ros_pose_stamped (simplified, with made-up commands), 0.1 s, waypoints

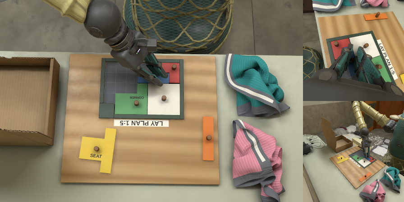R 558 -139 46, 34 53 -78, 84 -54 0, 15. Camera 834 -162 911, -23 1 -97, 1 100 1
pose: {position: {x: 0.5578, y: -0.1392, z: 0.0462}, orientation: {x: -0.827, y: -0.452, z: -0.293, w: 0.160}}
gripper: {position: 0.0149}

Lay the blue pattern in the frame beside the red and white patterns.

pose: {position: {x: 0.5575, y: -0.1396, z: 0.0462}, orientation: {x: -0.825, y: -0.456, z: -0.292, w: 0.161}}
gripper: {position: 0.0277}
